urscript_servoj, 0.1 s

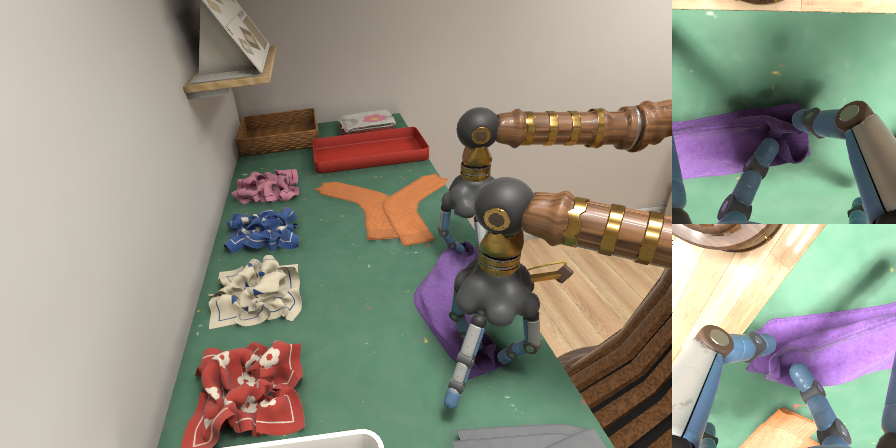R joints 63 -20 -55 106 -17 -93 -5, 461 -174 31, 0 0 -100, 99 -10 0, 28, tips 0 -25 178, 140 0 162, 0 22 178, -140 0 162. L joints 63 21 -99 96 20 -92 -7, 526 121 30, 0 0 -100, -72 69 0, 28, tips 0 26 178, 141 0 162, 0 -22 178, -139 0 163. Torso joints 560. Base. Camera 769 649 644, -1 -85 -52, -99 7 -10
servoj([1.0974, -0.3552, -0.9543, 1.8426, -0.2885, -1.6275, -0.0895]) # right
rq_move(218) # right
set_thumb([0.000, -0.025, 0.178]) # right
set_index([0.140, 0.000, 0.162]) # right
set_middle([0.000, 0.022, 0.178]) # right
set_ring([-0.140, 0.000, 0.162]) # right
servoj([1.1077, 0.3594, -1.7279, 1.6704, 0.3530, -1.6082, -0.1203]) # left
rq_move(218) # left
set_thumb([0.000, 0.026, 0.178]) # left
set_index([0.141, 0.000, 0.162]) # left
set_middle([0.000, -0.022, 0.178]) # left
set_ring([-0.139, 0.000, 0.163]) # left
set_torso([0.560])
set_base([0.000, 0.000, 0.0000])

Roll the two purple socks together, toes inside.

servoj([1.0971, -0.3551, -0.9559, 1.8441, -0.2889, -1.6298, -0.0881]) # right
rq_move(207) # right
set_thumb([0.000, -0.028, 0.179]) # right
set_index([0.146, 0.000, 0.158]) # right
set_middle([0.000, 0.027, 0.179]) # right
set_ring([-0.146, 0.000, 0.158]) # right
servoj([1.1060, 0.3595, -1.7265, 1.6740, 0.3531, -1.6122, -0.1188]) # left
rq_move(208) # left
set_thumb([0.000, 0.028, 0.178]) # left
set_index([0.145, 0.000, 0.158]) # left
set_middle([0.000, -0.027, 0.178]) # left
set_ring([-0.144, 0.000, 0.159]) # left
set_base([0.000, 0.000, 0.0004])
